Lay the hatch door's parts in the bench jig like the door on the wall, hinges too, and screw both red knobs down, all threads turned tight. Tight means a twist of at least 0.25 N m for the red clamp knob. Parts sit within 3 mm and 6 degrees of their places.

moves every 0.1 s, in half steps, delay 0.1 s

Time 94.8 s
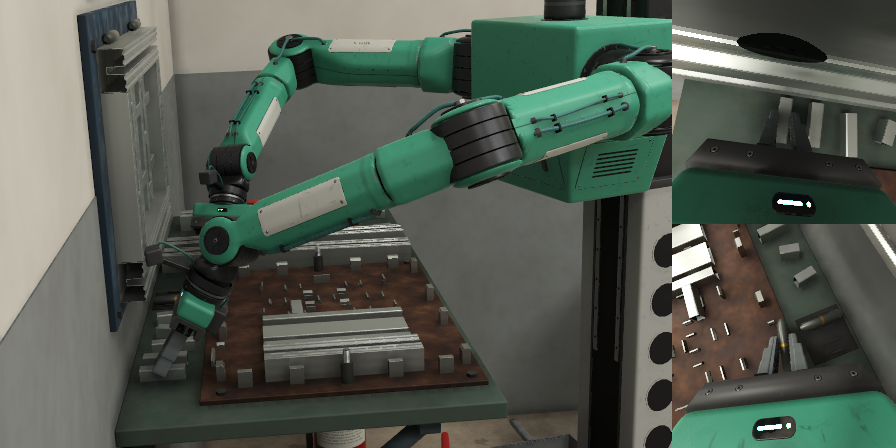C515 R445633665492581442401497510016e479548777 L431638579448585496493501600018e544556561

R514506497499470502500
hold
R505498499
hold
R503496499500498500500
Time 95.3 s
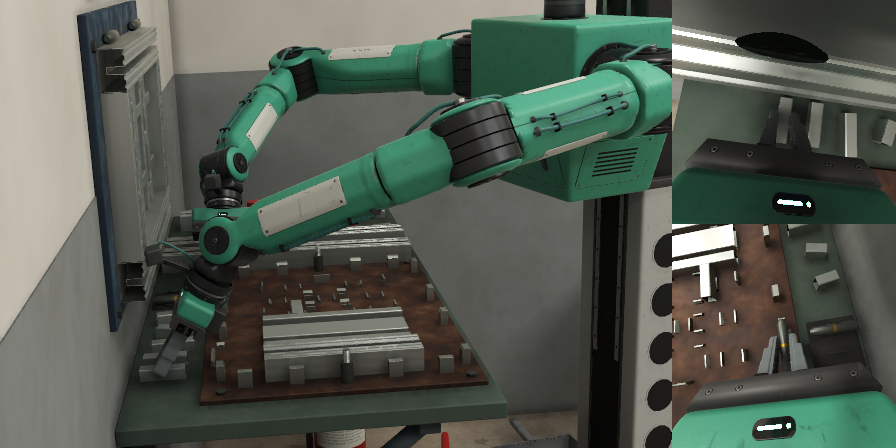C515 R447634665501581441400496492016e479555777 L431638579448585496493501600018e544556561

hold
hold
R503498499
R503502499502500501500
R503508499
R503510499
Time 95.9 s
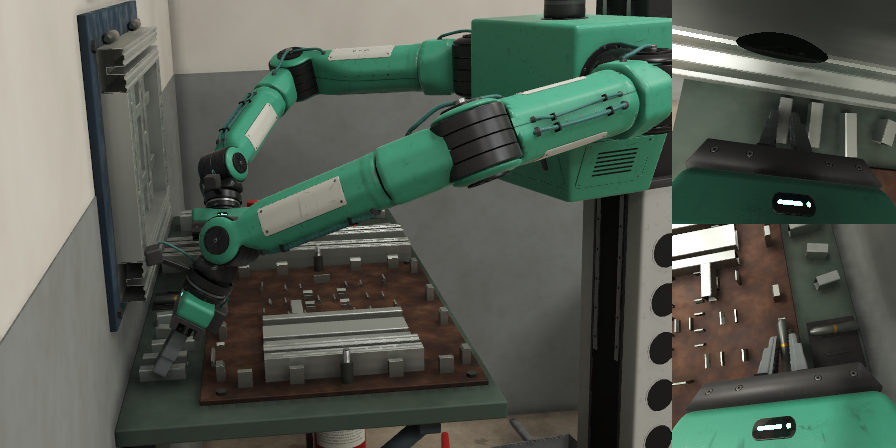C515 R447635665502581441400496491016e479555777 L431638579448585496493501600018e544556561

R503510499
R501508498
R503506499
hold
hold
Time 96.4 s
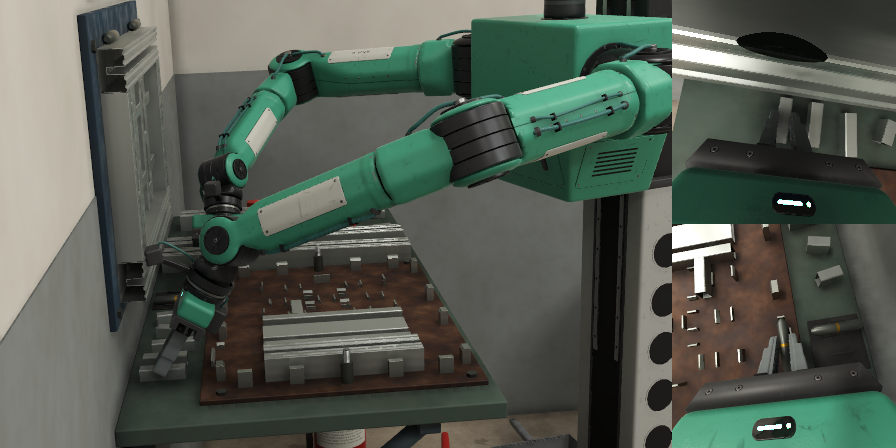C515 R447637664502581441400496491016e479556776 L431638579448585496493501600018e544556561

R503500499502500501510 L512486500
R503500499502500501506 L521470503502498501500
L535450516502488501500
R502498501 L550444533500472500500
R501486510 L575458554498454499500e511464490
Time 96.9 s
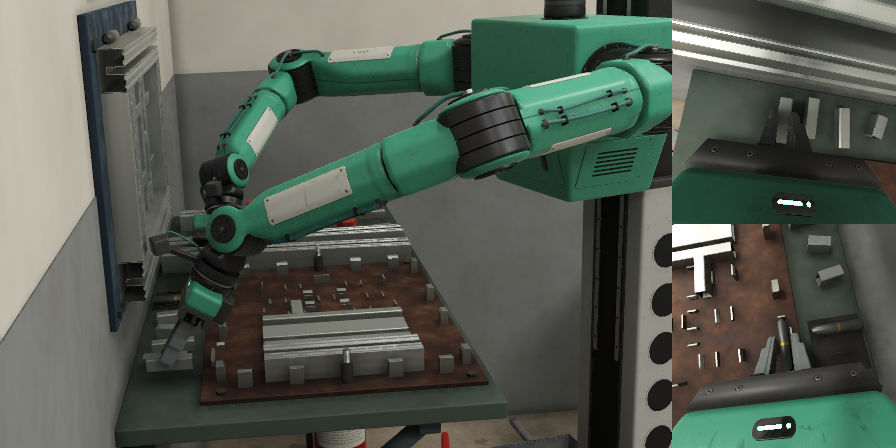C515 R447638664501581442400495491021e479556776 L435633580447585495489500599018e547552558

R503472523500502500500e506486518 L594480568500442500500e505486496
R510458546503512499500e513464536 L606496576500434500500
R519450570508522498500 L607494578500432500500
R530452597512532496500 L610498580501432498500
R536460615514538492503 L612500582501432498500
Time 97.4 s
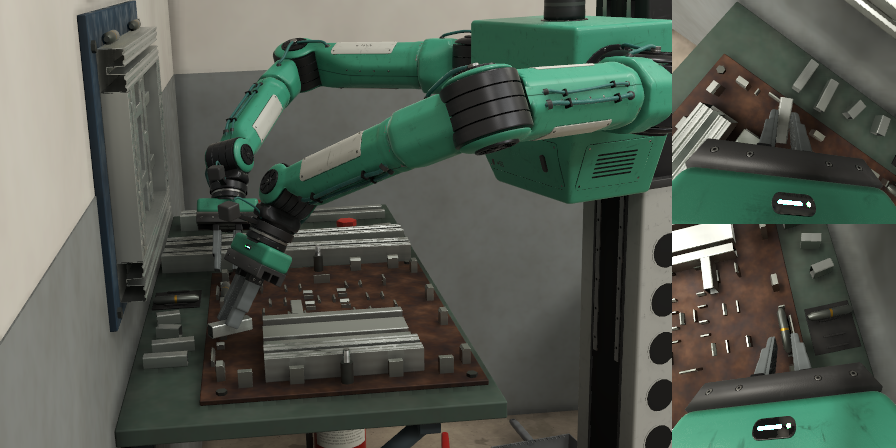C515 R449630673497583444400496499022e482549784 L457628597456584469443500582018e546545558

R540474624515542490500 L613502580499432497500
R542488628514544488503e568488588 L614500583499432497500
R544498632514544485500e575500585 L614500583501432498500
R546500633514544485504e584508586 L614500583500432500500
R546502633514544485500e592520584 L607500578498436499500e466512561
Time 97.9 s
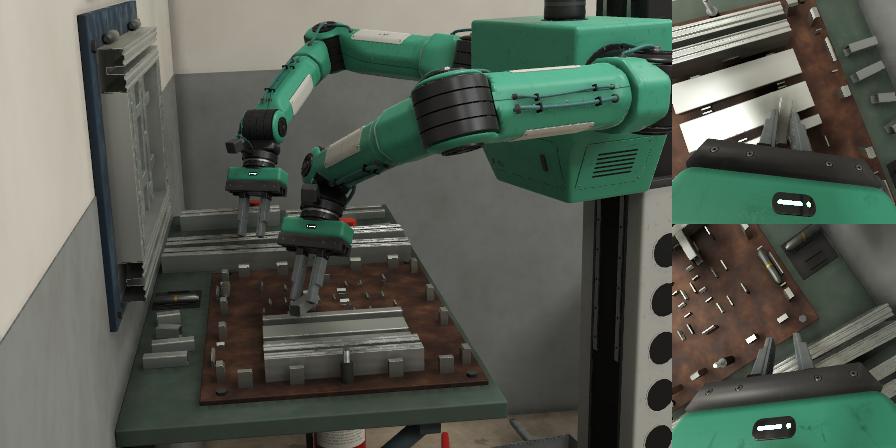C515 R458625705487590458406503535028e500544809 L485628618481585451407500536018e538548569

R545502630514544485500e595528576 L595502571499444497500e465484565
R545502630514544485500e600534567 L571508552499458497500e474474554
R546500633515546483500e606536561 L549512534501472498500e483490536
R547500631515544483500e608540553 L526512515501484498500
R547500631514544485500e610538545 L511504504
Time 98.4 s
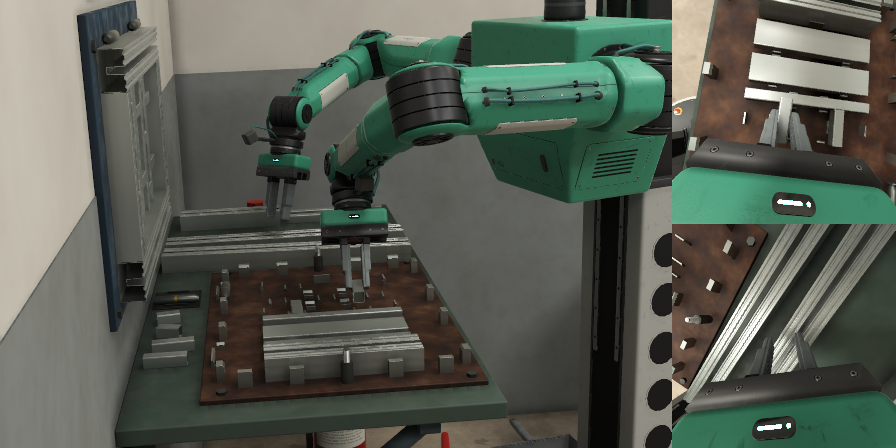C515 R469625739485595474428508569032e527552829 L505629634503584446400500494018e530547583

R546500633514544485500e609536536
R548500634515544483500e602538524 L503498499
R548498634515544483500
R548500629514544485500
R546500621513542487500
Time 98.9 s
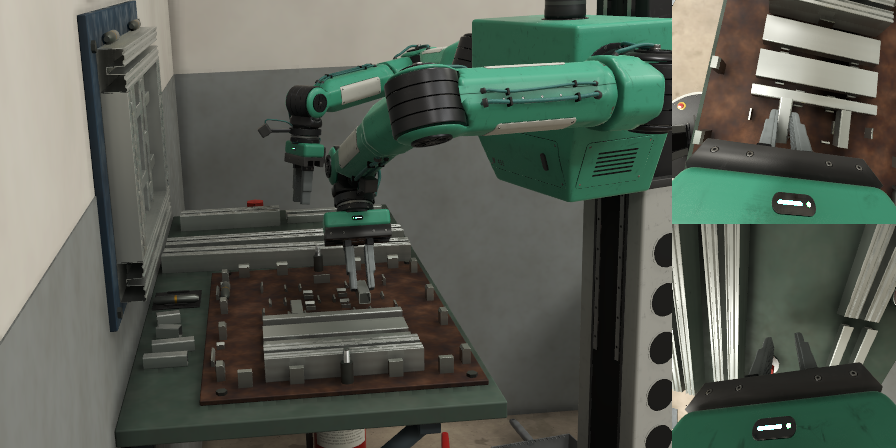C515 R480625773491599490462506592032e555562838 L507630635505585447400500491018e530547583

R540502608513536487500e565514504
R530506581509526489500
R521510555505518491500
R511506528
hold
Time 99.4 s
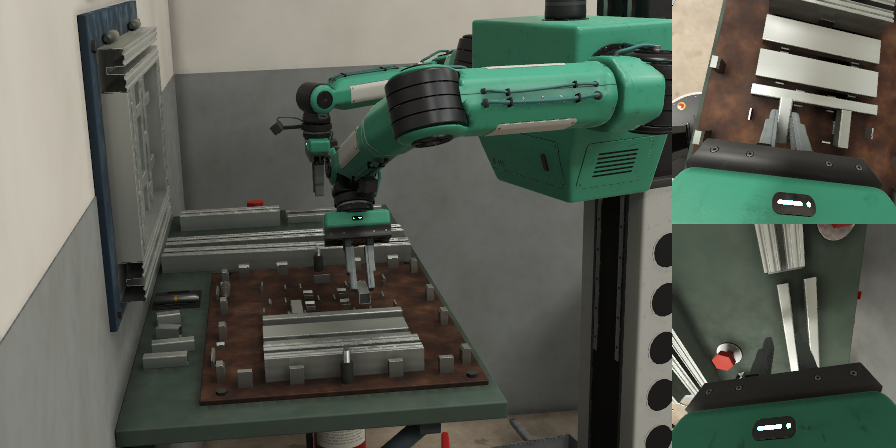C515 R488627797500600499489501599032e571565839 L506630635505585447400500491018e530547583

R503498499
hold
hold
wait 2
R502498497
hold
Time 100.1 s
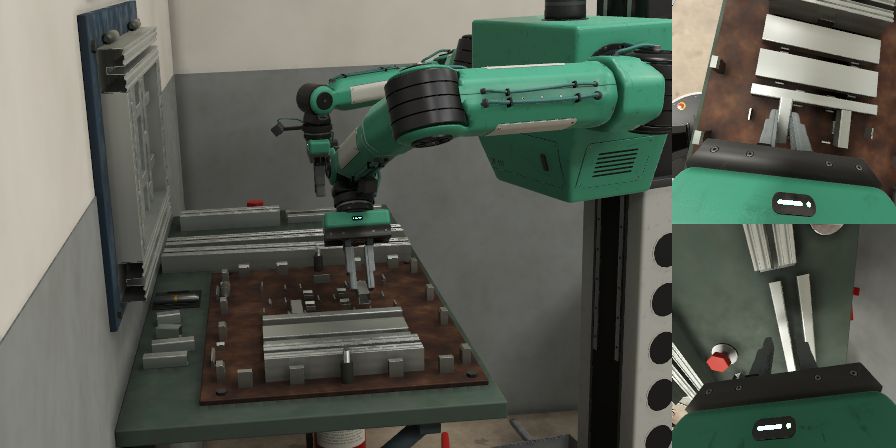C515 R489627798501600500490500600032e572565839 L506630635505585447400500491018e530547583

hold
hold
L503500499
L503506499
L502510501502502501500
L500510500
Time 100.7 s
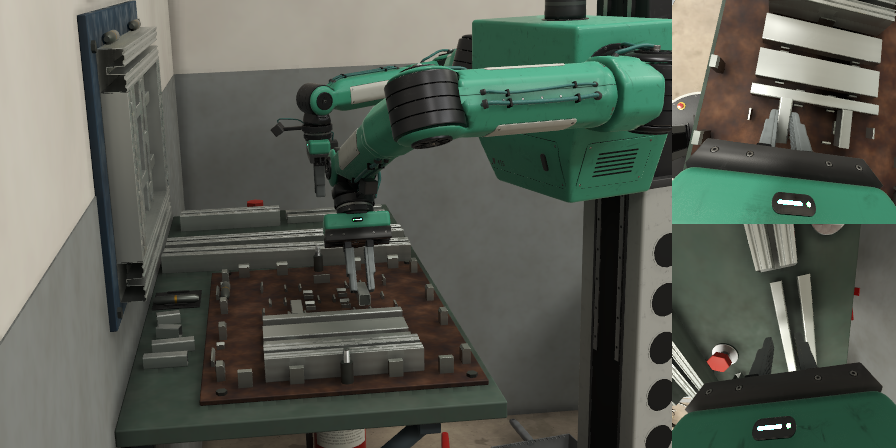C515 R489628798501600500490500600032e572565839 L507631635505585447400500491018e530548583

L501510498
L502510497
L503510495
L503510495
L504510498
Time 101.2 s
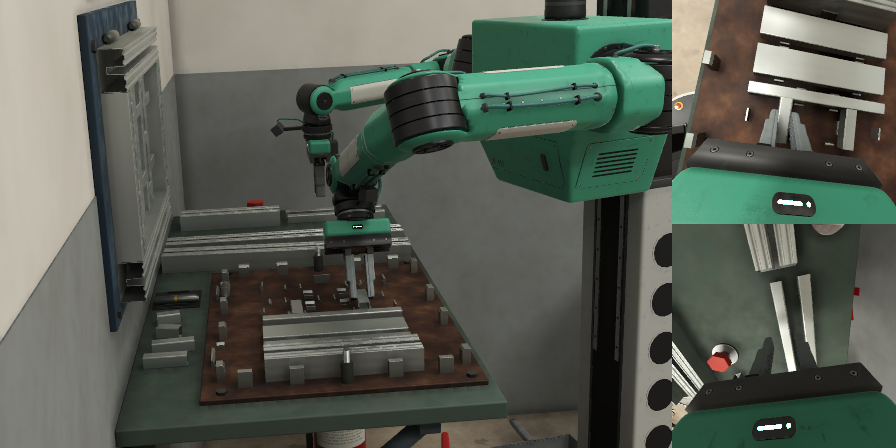C515 R489628798501600500490500600032e572565839 L506634635504585447400500492018e530549583

L503510499
L503510499
L503508499
hold
hold
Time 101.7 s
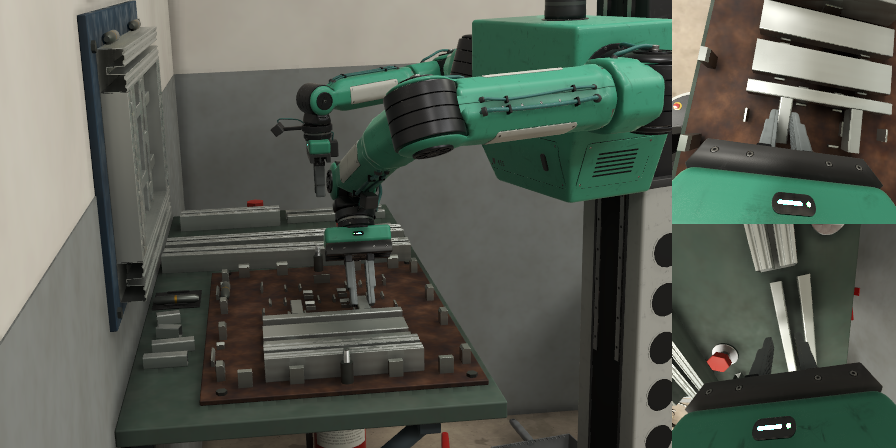C515 R489628798501600500490500600032e572565839 L506637635505585447400500492018e530551583

L503498499
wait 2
R503496499
R504504500 L501498498500500500510
R509520501500502500500 L501498498500500500507
R514538499
R516548500
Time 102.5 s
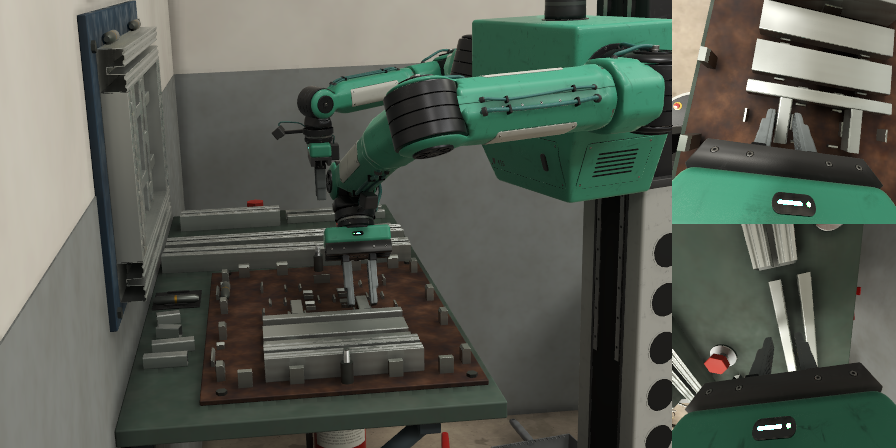C515 R490630798501600500491500600032e572565839 L506637635505585447400500492025e530551583

R516548500e503504499 L502492504
R509540501 L501476514
R504526500 L493460512499504502500
R503512499 L471452487499518502500
R503502499502500501478 L446448458497534501500
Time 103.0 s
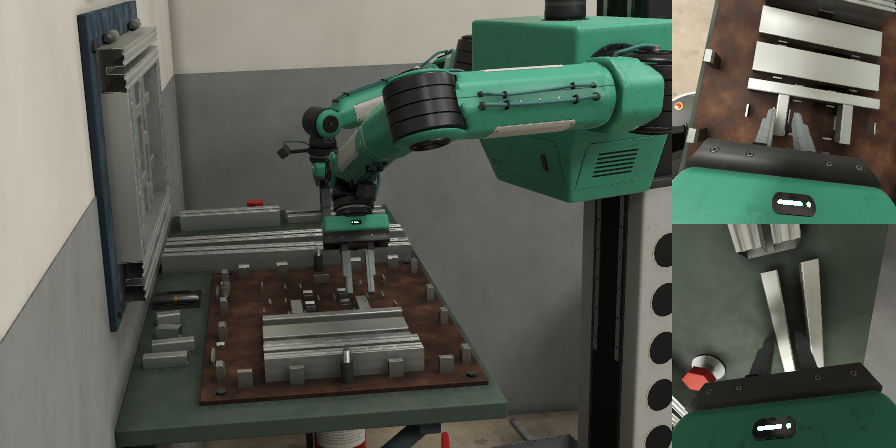C515 R492641798501600500491501600032e572565839 L505631636503585447400500494025e529549584

L428442438497544501500
L419440430497550501503
L410448425497554501500
L406460420497558501500
L405478417496560502500
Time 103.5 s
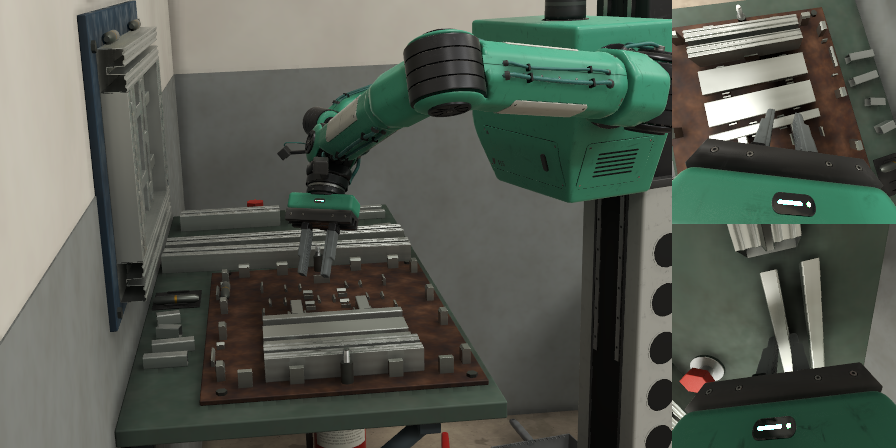C515 R492641798500600500491500600018e572565839 L484618619481584449407500536028e536536575

L405490417498560503503
L404496419498560503500
L404496419498560503500
L406498420498560503500
L409500422498558503500e527510467
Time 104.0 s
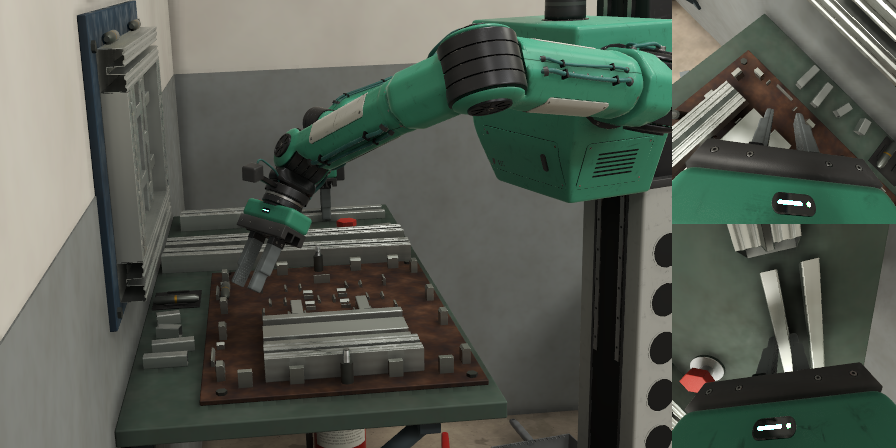C515 R492641798500600500491500600018e572565839 L457615596453582467442500582031e548534559

L419500430498554503500e520516475
L434502444499544502500e508520486
L454510460501532503500
L472512476501520503500
L488506488
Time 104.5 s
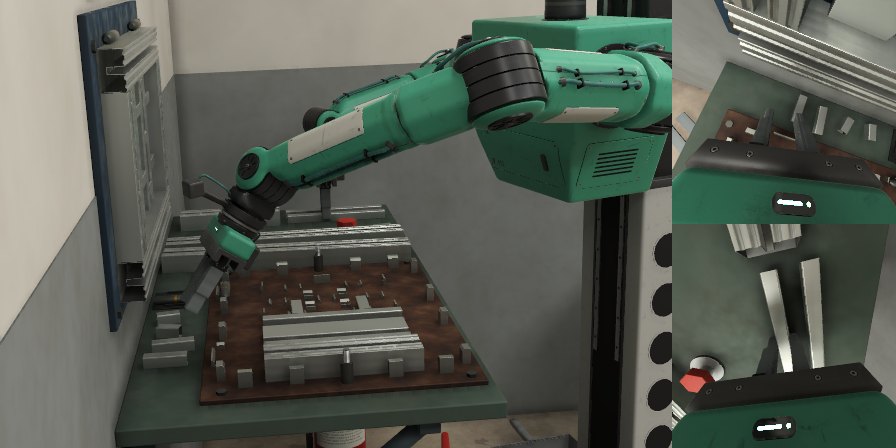C515 R492641798501600500491500600018e572565839 L442617583444581484473501596031e551537555

hold
hold
hold
L503500499
hold
L503500499
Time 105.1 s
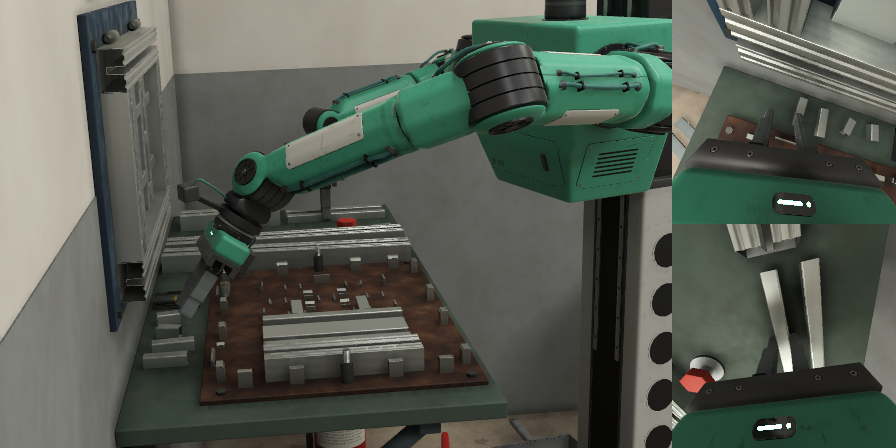C515 R492641798500600500491500600018e572565839 L440617582443581485475501597031e551539555

hold
L504500498
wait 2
R503478499
R501458494
R499448467e490504501
R494446436 L503498499
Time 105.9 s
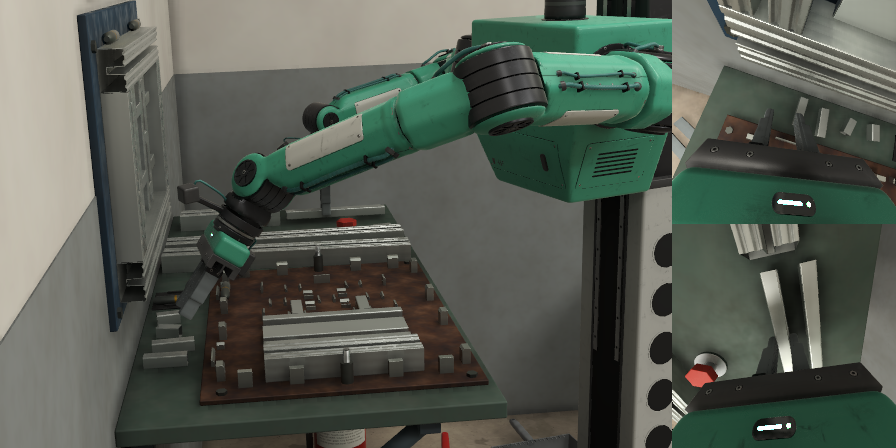C515 R492637798500600500491500600018e573564839 L441618582443581485475501597031e551539555

R491440410
R487438394498500499500
R479454384e393474492
R471472377e368468479
R469486374
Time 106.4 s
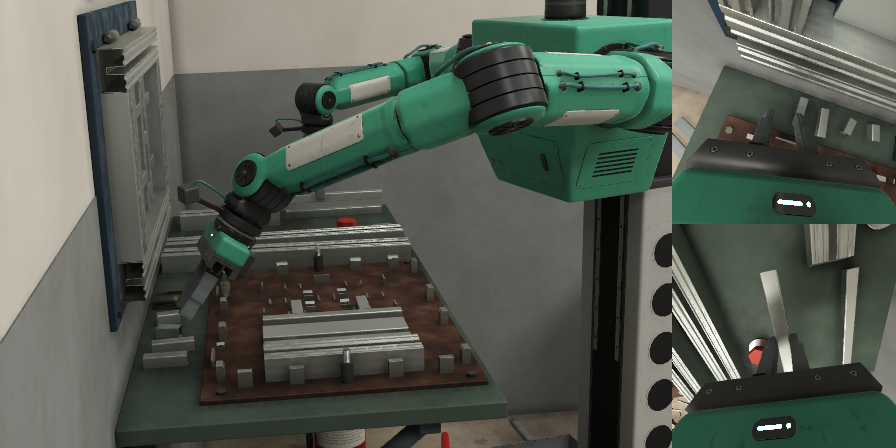C515 R488624772501600500491500600018e549560837 L441618582443581485474501597031e551539555

R474494372
R484498371
R492498369
R501498367e367450415
R510498368
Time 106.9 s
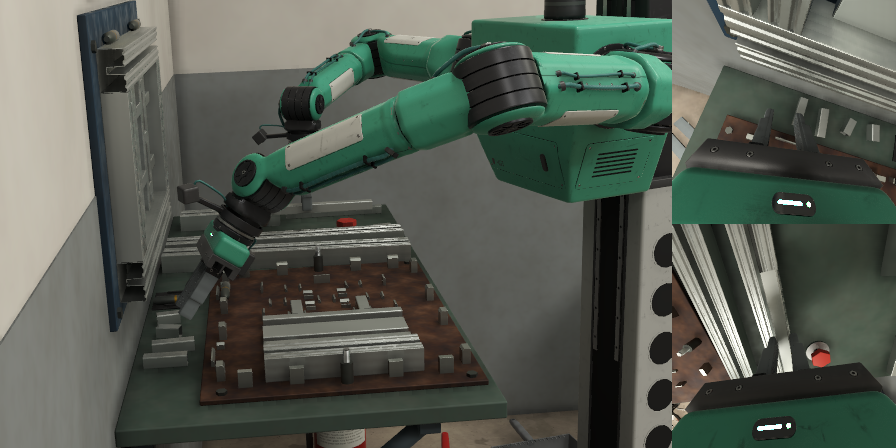C515 R483623743501600500492500600018e520549826 L440618582443581485474501597031e551539555

R518496369
R527498369500500500500
R529498370e400474375
R525498370e411476365
R511498369e424484363
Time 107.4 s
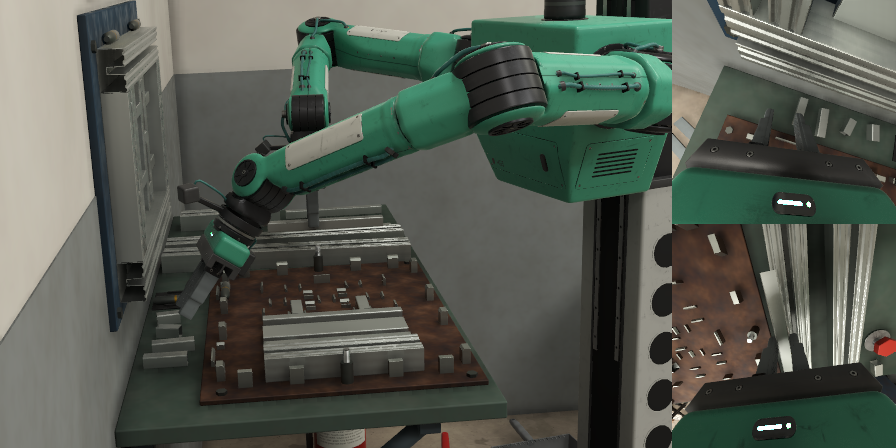C515 R488623709501600501492499600018e491540797 L440618582443581484474501597031e551539555

R501498367e435494363
R495498369e449498364
R497500370e459502366
R495506369e469508365
R496516371e478516370
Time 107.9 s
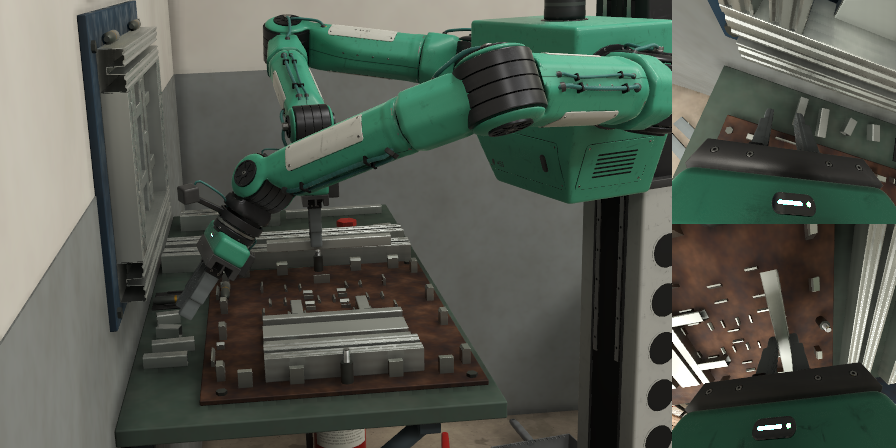C515 R488623673501600501492499600018e474538755 L440618582443581485474501597031e551538555

R496532386e487526382
R496540406
R497538435
R498526457
R499512478
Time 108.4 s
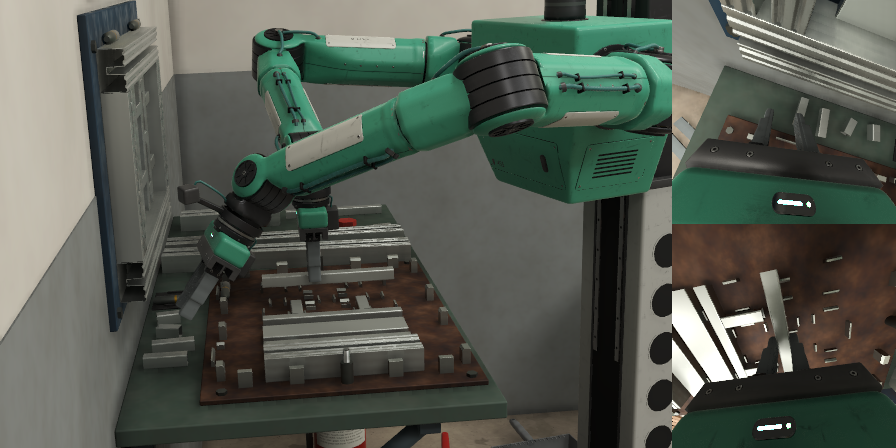C515 R488632648501600501492499600018e473544732 L441618582443581485474500597031e551538555

hold
hold
hold
hold
R501498503
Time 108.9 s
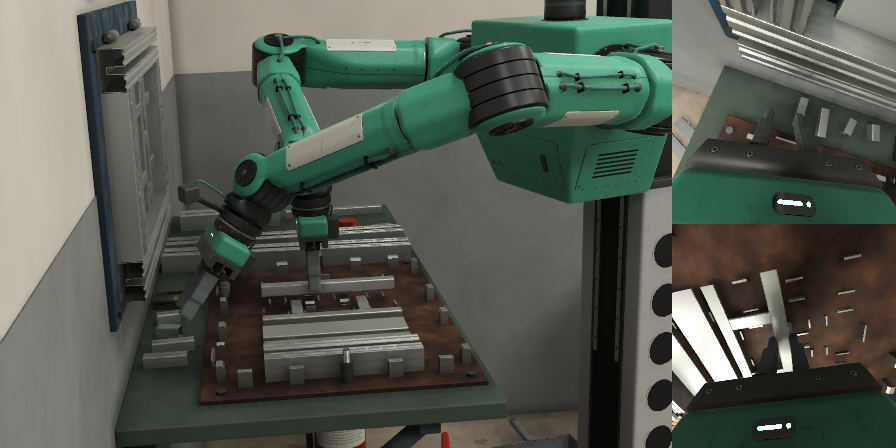C515 R487633646501600501491499600018e473545731 L441618582443581485474500597031e551538555

R500500504
hold
R501498503
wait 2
R502500501
R502504501498498499500
R502508501
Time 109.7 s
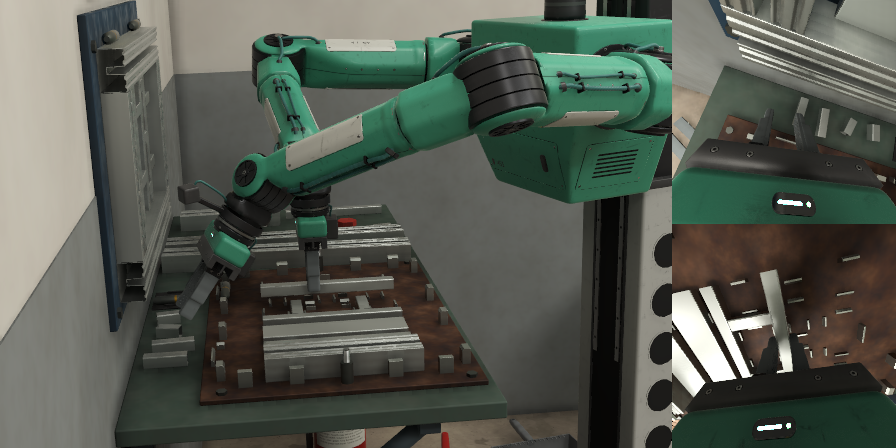C515 R487633647501600501491499600018e473545732 L441618582443581485475500597031e551539555

R502510501
R502510501
R502510501
R501510498
R503510499
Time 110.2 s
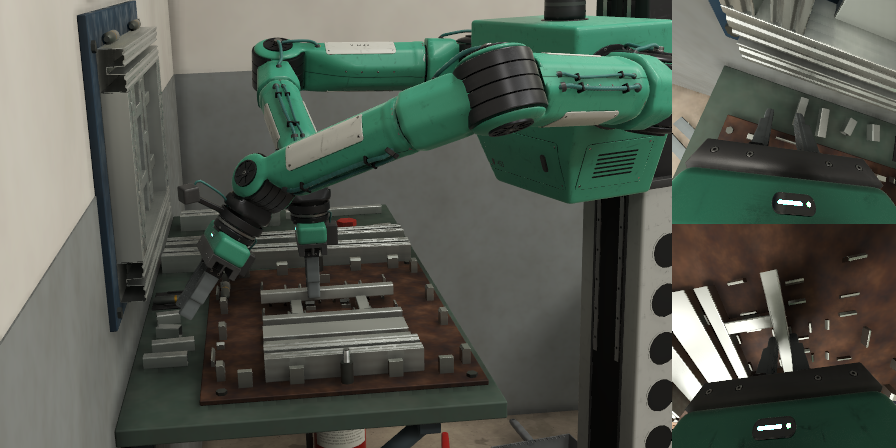C515 R487636647501600500491500600018e473547732 L441618582443581485475500597031e551539555

R503508499
R502508501
R502510501
hold
R502502501
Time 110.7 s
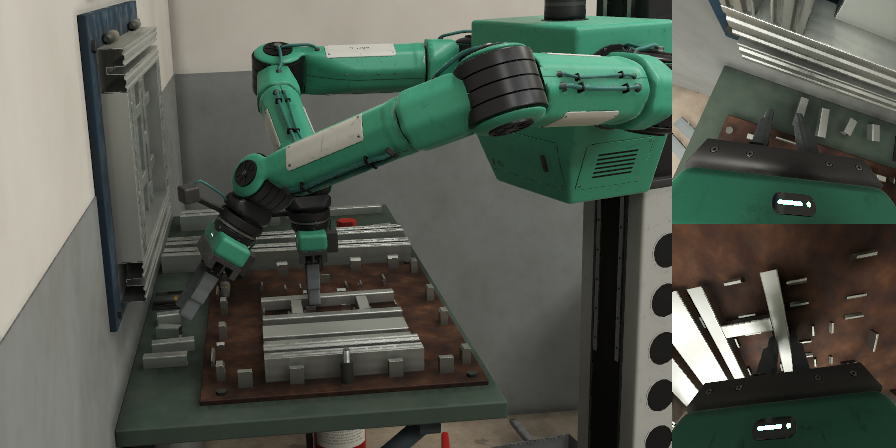C515 R487639646501600500491500600018e473549731 L441618582443581485475500597031e551539555

hold
hold
R502500501500500500510
R502500501500500500506
R502500501
hold
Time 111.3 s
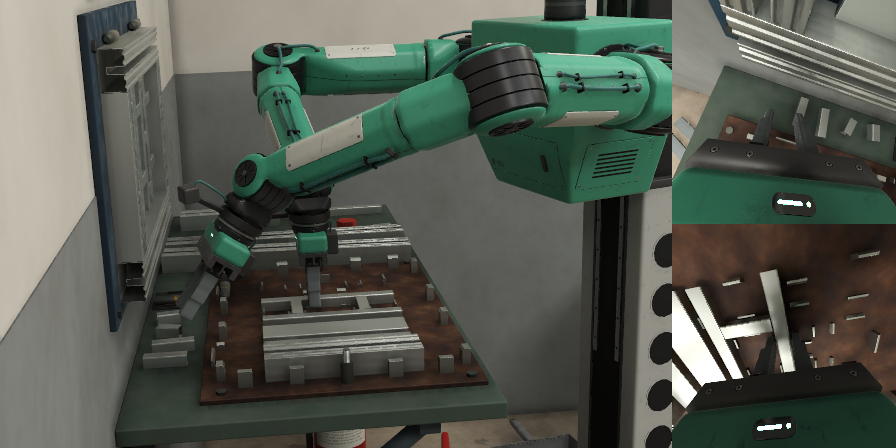C515 R487640646501600500491500600024e473549731 L441618582443581485475500597031e551539555

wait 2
R502492501 L500498507
R502474501 L498498527
R504456512e500472516 L495498555
R513452545499498497500e499470544 L491498585
R524460584500496493500e500476582 L489498610
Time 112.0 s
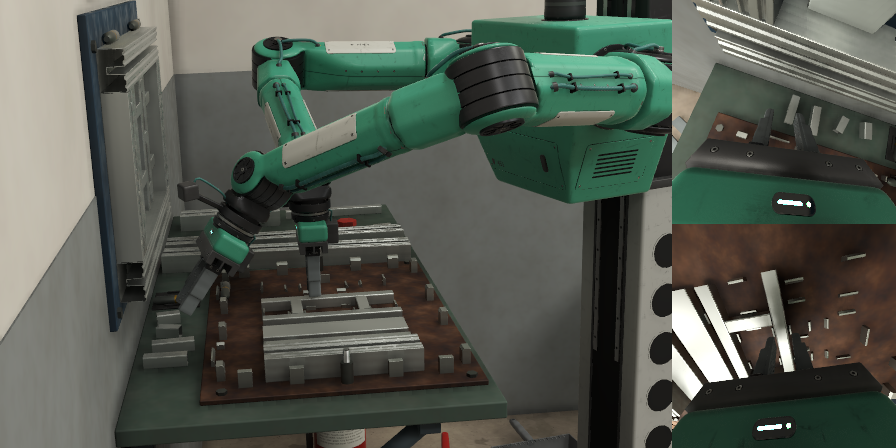C515 R488633649502600500490500600024e472544735 L439618591443581485475500597031e546538559

R533476616502494489500e504488605 L490498625
R537490632503494488503e511496621 L489500631
R540496636502494485500e520504629 L486512627
R540498636502494485500e529504630 L481526617
R540500639504494486500e540508631 L477542600
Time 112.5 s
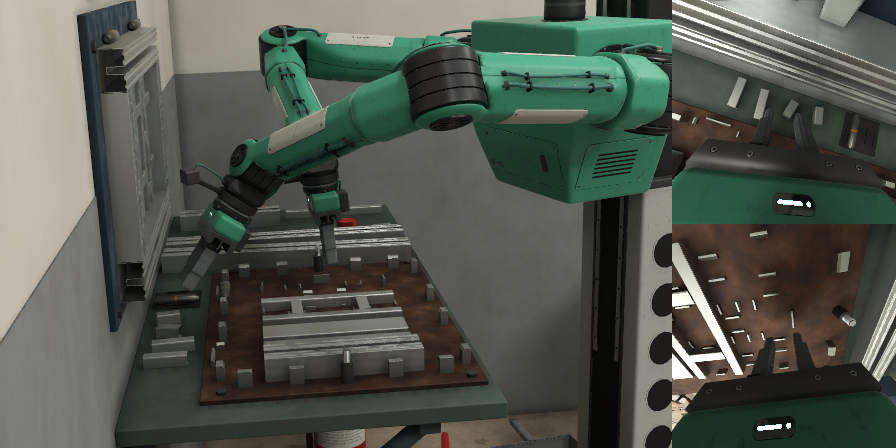C515 R496629678511599501486501599027e475542760 L435620621443581484474501597031e536540574

R533498639504492486504e552506631 L477546582
R516498640505492484500e564506634 L481540559
R501496641505492484500 L487522537
R497498641505492484500 L496510514
R500498640504492486500
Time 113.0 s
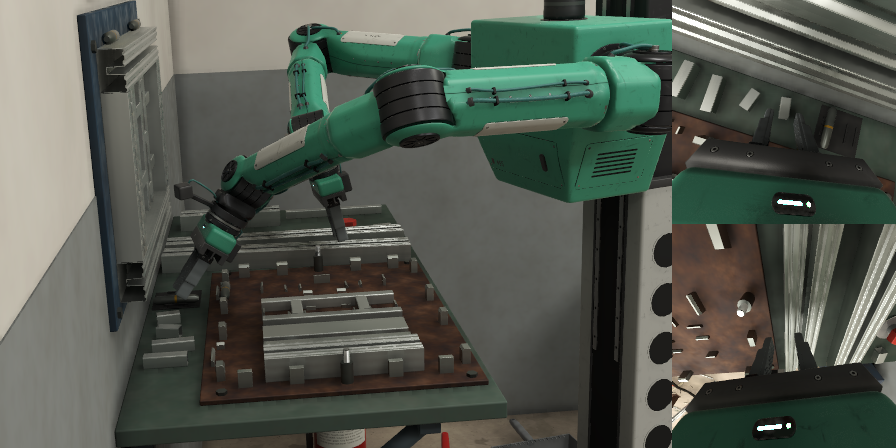C515 R500629714524597504479501598031e489544796 L430629638443581484474501597031e527548591

R516498640506494487500
R537498637504494489500
R556498632504494489500
R567498625504494489500
R572500613506494490500 L503498499
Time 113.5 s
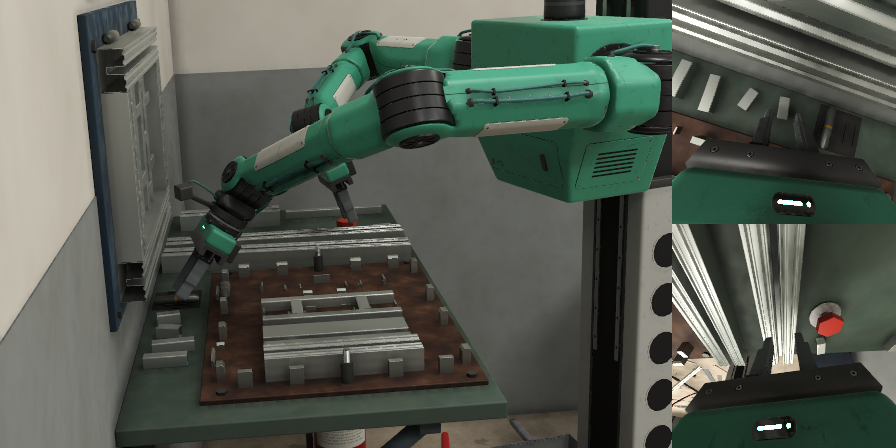C515 R508629749534594508474501597031e519551825 L430629638443581484474501597031e527549591

R566502596505494491500
R550508568504496493500
R534510541503498495500
R516506519
hold
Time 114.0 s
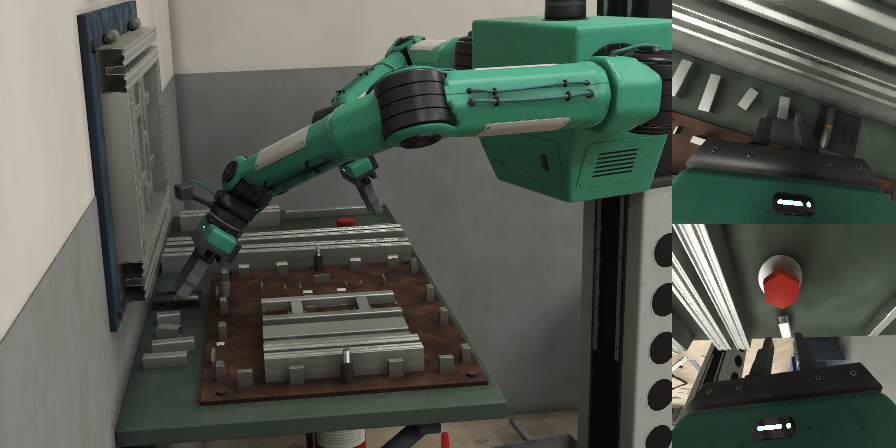C515 R520630767539591511471501596031e546556837 L430629638443581484474501597031e527549591

hold
R503498499
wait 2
R504498498 L504494498
hold
R504498498
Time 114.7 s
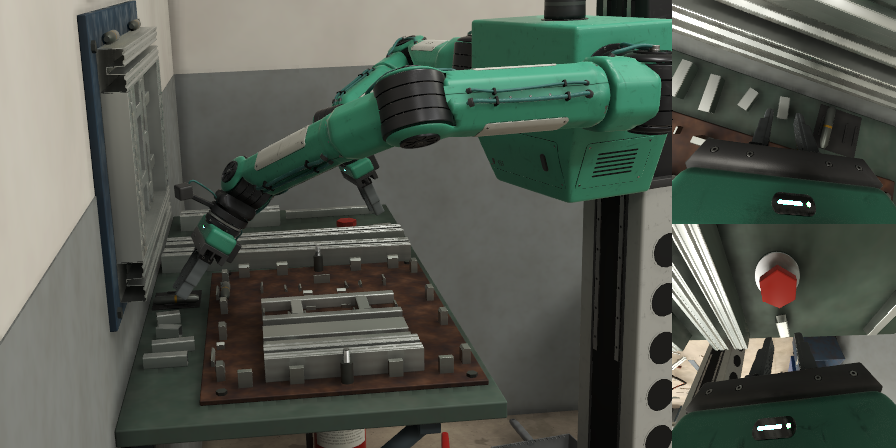C515 R520631767539591512471500596031e547556837 L430629637443581484474501597031e527548591

hold
hold
R511518502 L488518497
R519538504 L474538493
R520544505 L470546491
R517536503 L476536493500502500500
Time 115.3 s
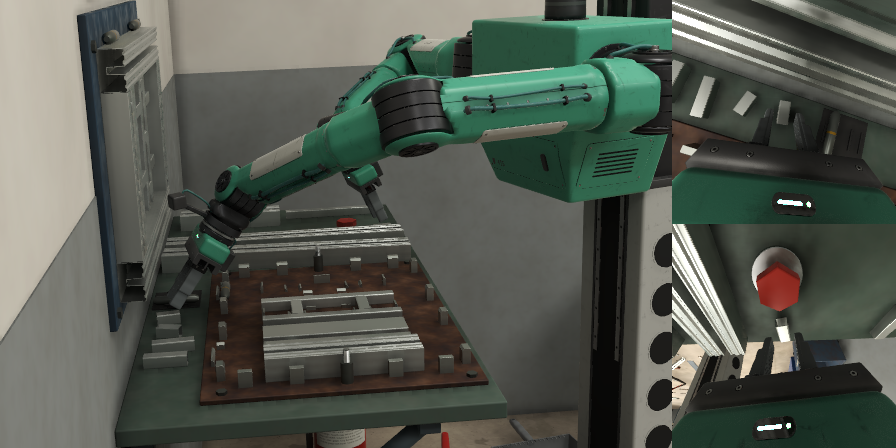C515 R523636768540591512471500596031e546555837 L426634637443581484474501597031e526552593

R511520502500498500500 L487520494
R507506500
hold
hold
hold
R503498499500500500478 L503498499500500500479
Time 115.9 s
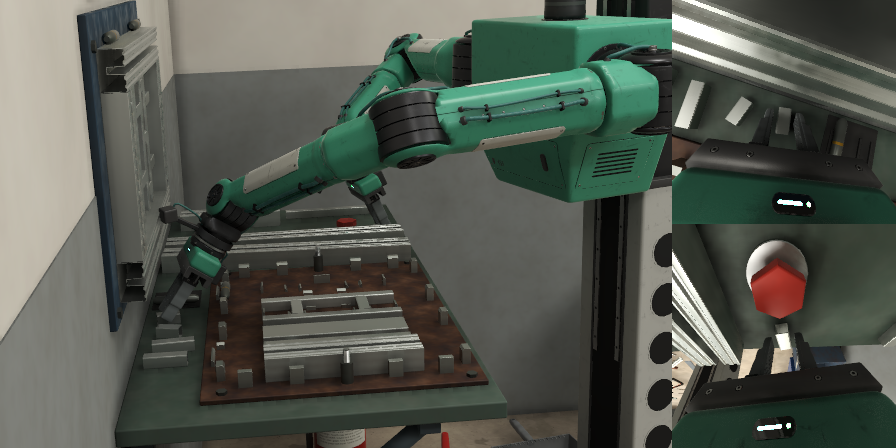C515 R524640768540591512470501595031e545555837 L423638636443581485475501597031e525557596

hold
hold
hold
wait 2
L512484500
L521470503500496500500
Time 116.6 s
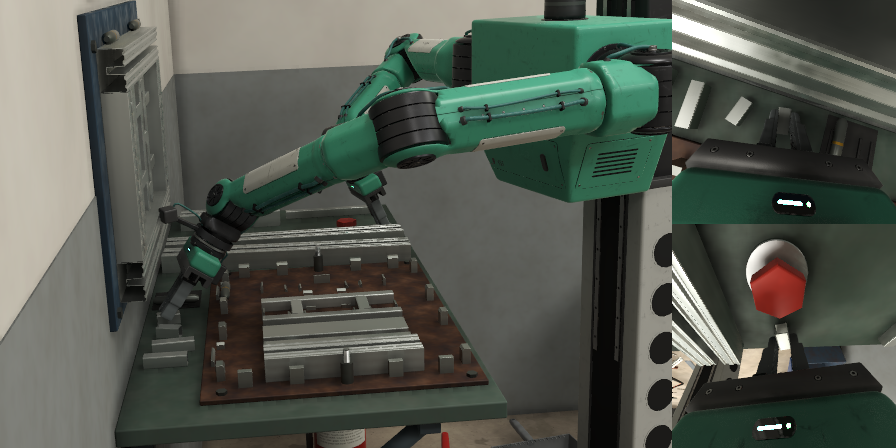C515 R524640768540591512470501595018e546555837 L423638636443581485475501597018e525556595

L534450506500484500500
L544442508500468500500
L557450511500450500500
L568468515500438500500
L573484518500432500500
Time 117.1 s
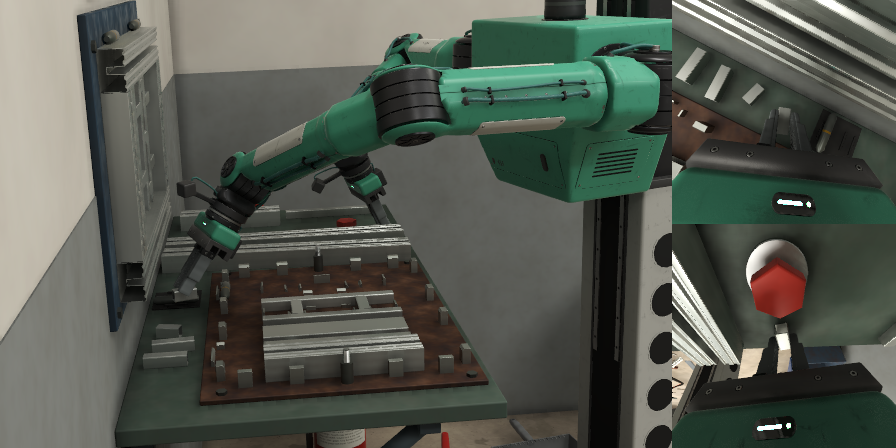C515 R525640768540591512470501595018e546555837 L432628638448581474455500590018e525548595

L576492518500430500500
R501498498 L577498519500430500500
L577500519500432500500
L579500520500432500500
L576500520501432498500
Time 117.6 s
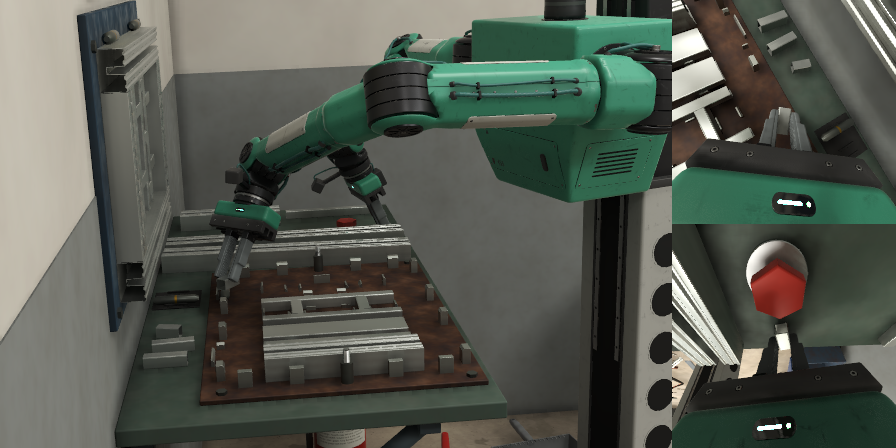C515 R524640768540591512470501595018e545555837 L451626643472581449412500548018e523547605

L574504521501436498500
L568510520500442500500
L552516515500456500500
L536518510500470500500
L520514505500486500500
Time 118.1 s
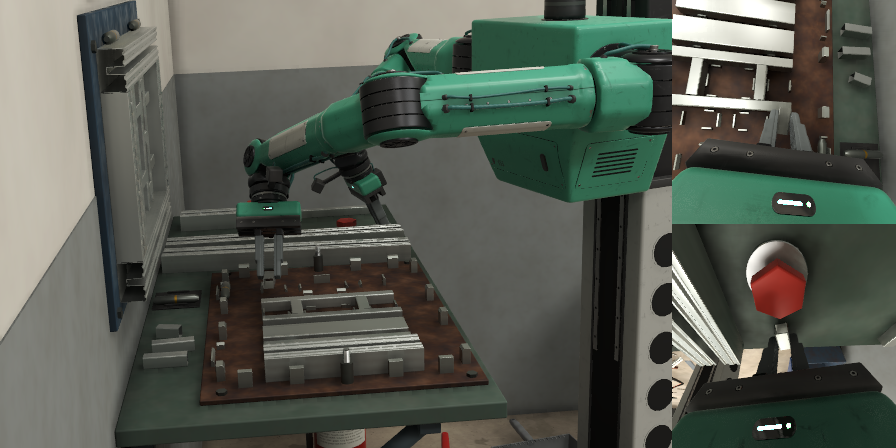C515 R524640768540591512470501595018e545555836 L468628649501581442400500497018e522553611

hold
L503498499500500500500
hold
L501498498
L501504498
L503508499
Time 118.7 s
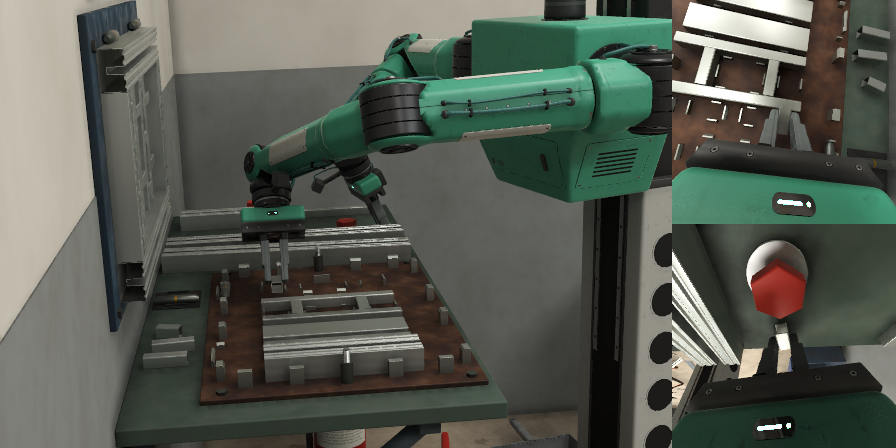C515 R524640768540591512470501595018e545555836 L470630649505581442400500491018e522555612

L503510499
L503510499
L502510497
L502508497
L503508495
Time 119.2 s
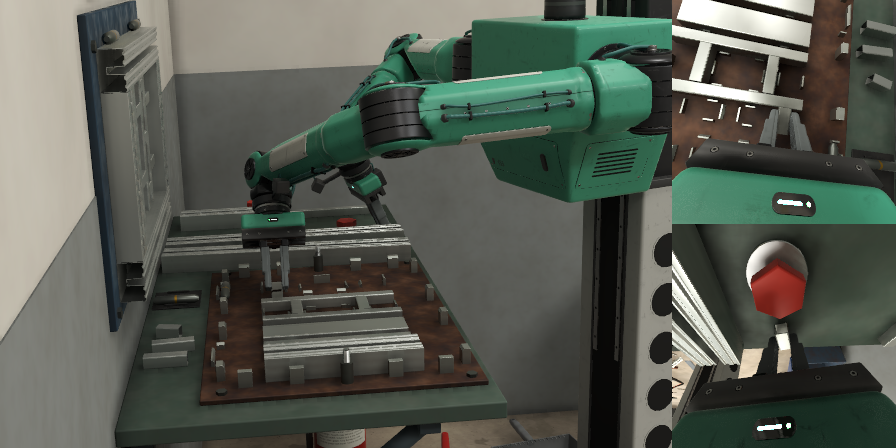C515 R524640768540591512470501595018e545555836 L470633649505581442400500491018e522557613

L503510495
L502510497
L503510499
L503508499
L503504499
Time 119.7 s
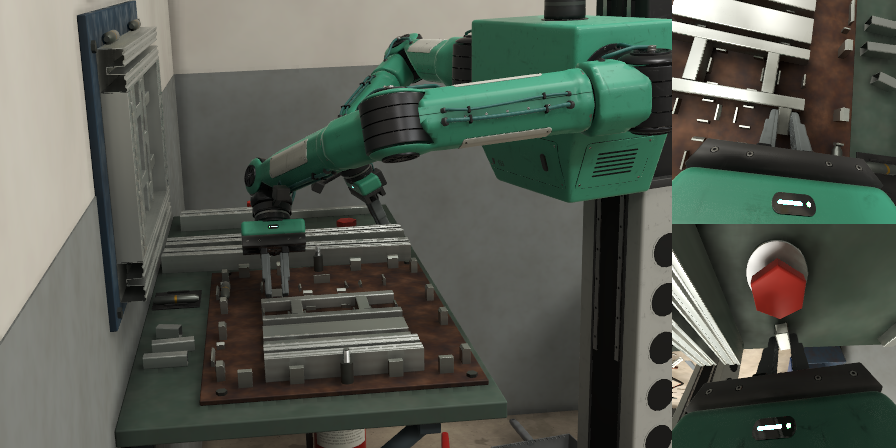C515 R524640768540591512470501595018e545555836 L470636649505581442400500491018e522559613

hold
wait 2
L503500499500500500510
L503500499500500500507
hold
hold
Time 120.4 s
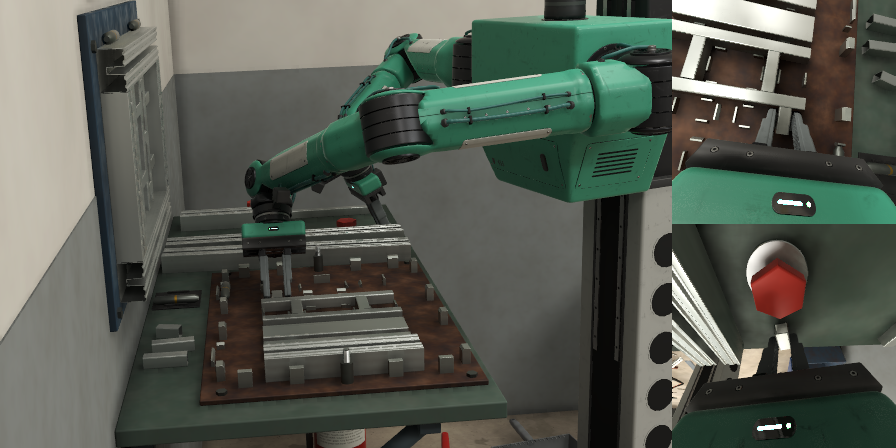C515 R524640768540591512470501595018e545555836 L470637649505581441400500491025e522559613

R501496498
R497484498
R490468494 L502494501
R486444485500496500500 L502478513
R482430468500490500500 L499460521500504500500
R465448434500478500500 L486448503500520500500
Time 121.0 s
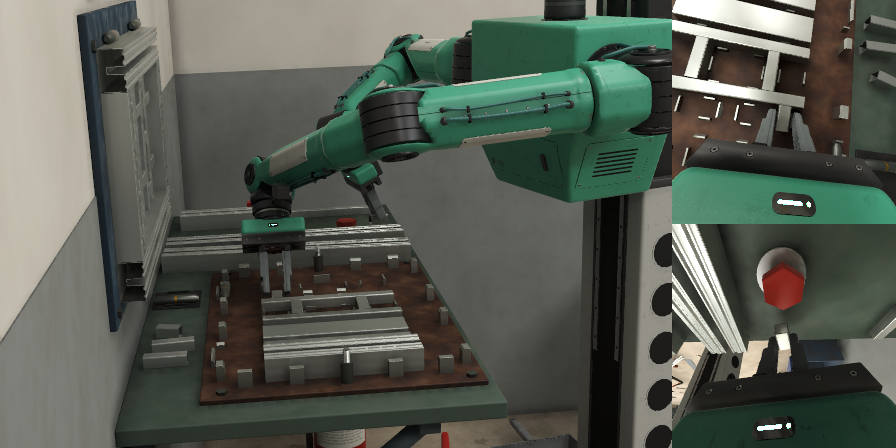C515 R522632766539591512468501595018e545555836 L470634651505581441400500491025e522558614

R445478401500466500500 L473442475500542500500
R440496379500462500500 L461440453500558500500
R449498371500462500500 L456436445500568500503
R466498370500462500500 L456444445500572500500
R482498368499460502500 L458458446500574500500
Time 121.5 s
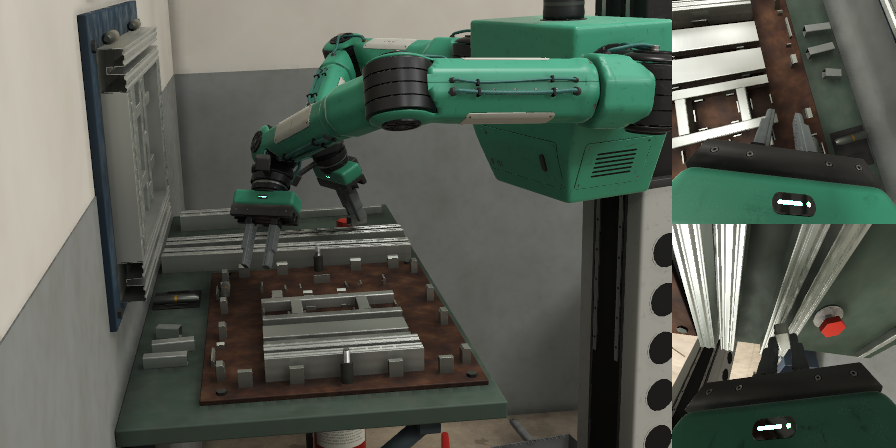C515 R509627740534591524441500581018e509551817 L461619642479581445407500536028e523544604

R501498367499460502500e380480343 L459478445500574500500
R517498368499458502500e396478335 L459490445500572500503
R534498371500452500500 L459496445500572500500
R544500372498448499500 L460498446500574500500
R538500371498446499500 L461498448502574501500
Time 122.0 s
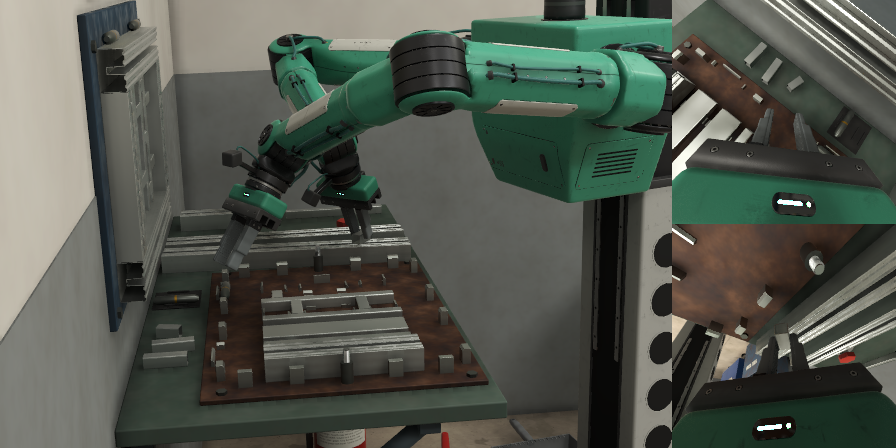C515 R512628706522591536415500552018e479548776 L449615628450581469448501586031e532536582

R526498368500446500500e469502323 L463498450502572501500
R509498365500450500500e487500331 L466500452500568500500
R494498366499452502500e503502348 L472502457499562502500e516508470
R489500374497456501500e512504367 L478506470499548502500e520520470
R492502390497462501500 L485506482502532501500e512526479
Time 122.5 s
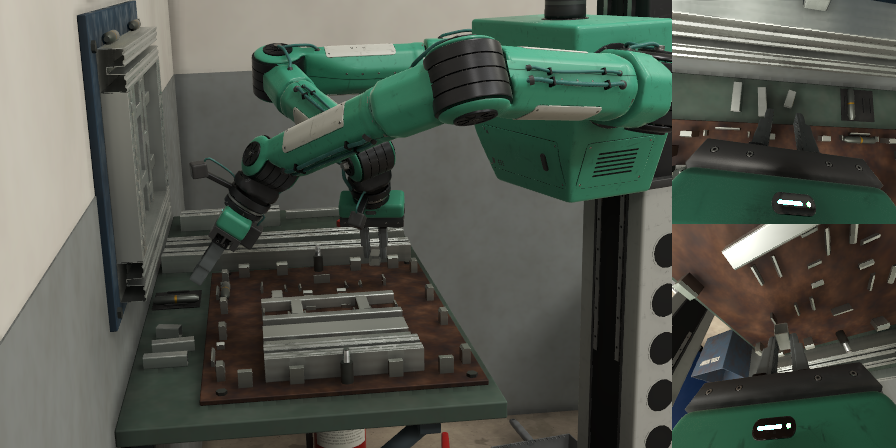C515 R515628672504591542400500508018e473549731 L440616616442581502506501600031e542536565

R494516424498472499500 L495506492500516500500e502522492
R495526457500484500500
R497520486499494502500 L502498504
L501496503500500500500
hold
